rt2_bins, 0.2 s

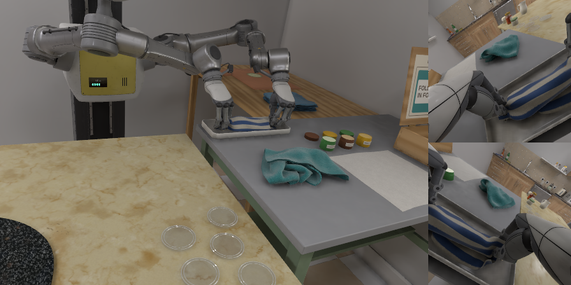R 576 276 829, 2 9 -100, 100 -9 1, 0, tips 17 41 135, 25 56 136, 6 56 137, -11 51 132. L 602 477 829, -7 -8 -99, -99 9 7, 0, tips 17 -40 136, 24 -54 136, 7 -55 136, -11 -51 131. Base. Camera 1417 -285 1245, -76 48 -44, 48 87 13

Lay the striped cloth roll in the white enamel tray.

0 124 128 128 126 103 128 255 128 126 130 128 129 128 128 128 129 128 128 128 126 129 128 126 109 128 255 128 128 128 128 128 128 128 128 128 128 128 128 128 128 128
